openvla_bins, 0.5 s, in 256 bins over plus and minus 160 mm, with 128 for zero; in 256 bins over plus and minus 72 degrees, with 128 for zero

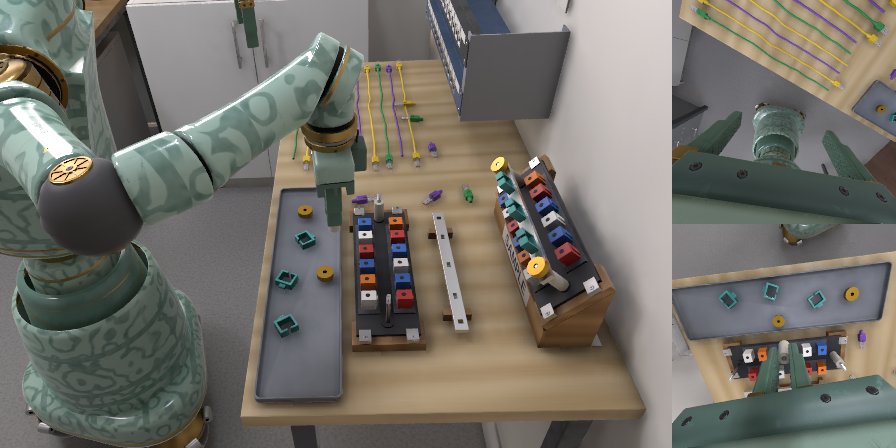R -4 -17 761, 3 74 67, -12 -66 74, 14. L -167 -368 1018, 4 75 67, 27 63 -72, 110. Camera 625, -4 -74 -67

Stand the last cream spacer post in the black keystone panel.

177 178 69 129 135 135 0 128 128 128 128 128 128 255
